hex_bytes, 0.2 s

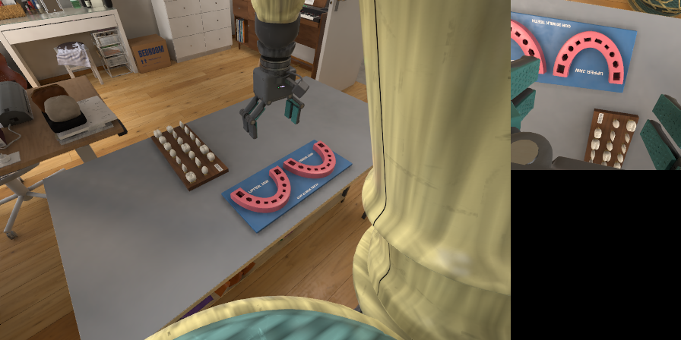R 41 353 512, 0 100 0, -87 0 -50, 112. Base. Head -30 45. Camera 665, 0 71 71, 100 0 0

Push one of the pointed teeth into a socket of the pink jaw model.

800800800800800800002871805927800800
